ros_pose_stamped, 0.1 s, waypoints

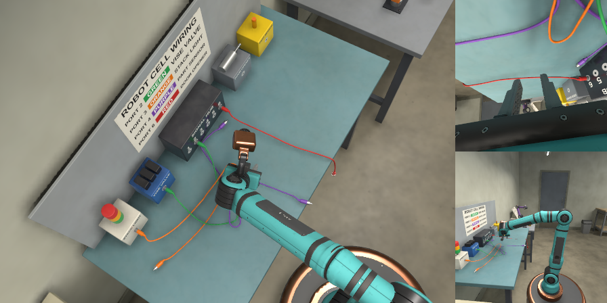R 559 -239 921, 12 -65 -75, 98 18 1, 32. Camera 236 185 2381, 26 -28 -92, -87 -48 -10
pose: {position: {x: 0.5590, y: -0.2389, z: 0.9210}, orientation: {x: 0.600, y: 0.718, z: -0.224, w: 0.273}}
gripper: {position: 0.0316}

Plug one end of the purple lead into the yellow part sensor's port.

pose: {position: {x: 0.5381, y: -0.2378, z: 0.9201}, orientation: {x: 0.652, y: 0.671, z: -0.248, w: 0.251}}
